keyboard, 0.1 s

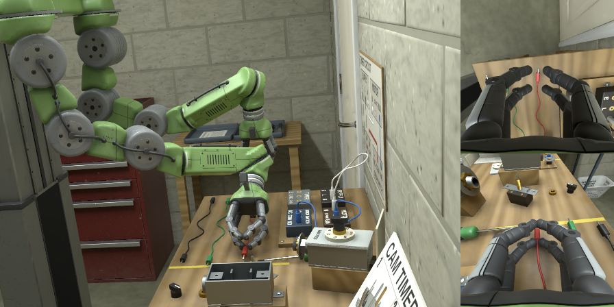R -18 504 1138, -18 49 -85, -98 1 21, 0, tips 18 -6 146, 18 6 147, -18 9 147, -18 -9 147. L 44 440 1528, 4 99 17, 97 0 -26, 16, tips 18 16 147, 18 -16 147, -18 -16 146, -18 16 146. Base. Camera 544, -3 25 97, 99 10 0

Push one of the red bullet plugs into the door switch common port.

R> r3 w1 i3 l1 thumb 0 2 0 index 0 -1 0 middle 0 -1 0 ring 0 1 0
